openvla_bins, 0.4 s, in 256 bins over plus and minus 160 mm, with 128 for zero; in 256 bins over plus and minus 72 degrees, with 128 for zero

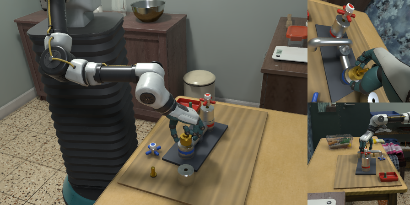R 101 108 984, 7 87 50, 97 -17 16, 42, tips 15 18 125, 24 75 125, 6 75 125, -10 40 66, -21 39 59. Base. Camera 682, -7 -86 -50

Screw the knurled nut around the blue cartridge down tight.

128 129 127 124 74 97 111 128 128 128 128 128 128 128 128 128 128 128 128 128 128 128 128 128 128
